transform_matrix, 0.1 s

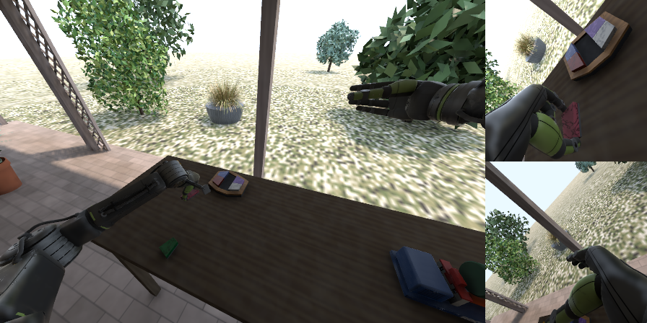R 534 -199 479, 40 90 -15, 91 -42 -8, 96, tips 15 -12 123, 21 106 124, 4 106 125, -13 107 122, -28 104 102. L 553 286 73, 3 31 -95, -99 15 1, 30, tips 15 -15 125, 15 -76 125, 7 -45 63, -10 -43 56, -22 -42 51. Base. Camera 109 10 566, 81 10 -58, 12 -99 0
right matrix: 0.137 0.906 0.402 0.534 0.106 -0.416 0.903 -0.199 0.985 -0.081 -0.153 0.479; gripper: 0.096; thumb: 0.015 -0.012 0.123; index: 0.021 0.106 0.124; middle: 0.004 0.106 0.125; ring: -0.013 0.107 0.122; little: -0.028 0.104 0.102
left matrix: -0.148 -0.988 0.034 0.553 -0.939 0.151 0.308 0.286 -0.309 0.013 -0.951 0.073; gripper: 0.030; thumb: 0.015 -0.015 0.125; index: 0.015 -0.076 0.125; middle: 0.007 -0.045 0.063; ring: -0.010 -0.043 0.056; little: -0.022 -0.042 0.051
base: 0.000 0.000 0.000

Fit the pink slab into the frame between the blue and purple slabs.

right matrix: 0.135 0.906 0.402 0.533 0.106 -0.416 0.903 -0.199 0.985 -0.080 -0.152 0.480
left matrix: -0.296 -0.951 0.087 0.567 -0.903 0.308 0.299 0.267 -0.312 0.010 -0.950 0.073; gripper: 0.015; thumb: 0.015 -0.031 0.122; index: 0.016 -0.061 0.123; middle: 0.007 -0.044 0.063; ring: -0.010 -0.042 0.056; little: -0.021 -0.042 0.051
